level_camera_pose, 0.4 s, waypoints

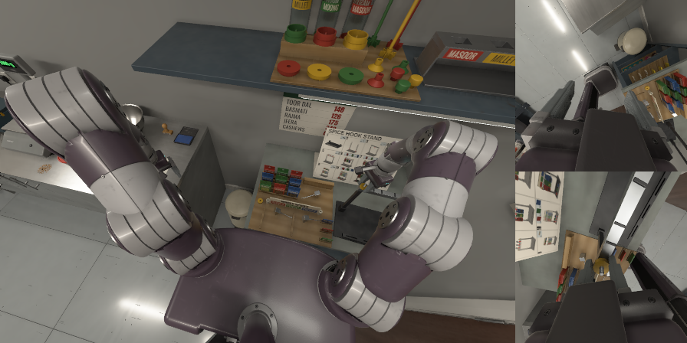R 446 698 368, 0 100 0, 27 0 -96, 29. L -336 590 333, -1 100 1, 81 0 59, 94. Base. Camera 982, 0 85 53, 100 0 0
R611674342500600500527500404029 L416648333499600501581500559094 B500500500

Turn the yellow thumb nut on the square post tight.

R611674342500600500516500401000
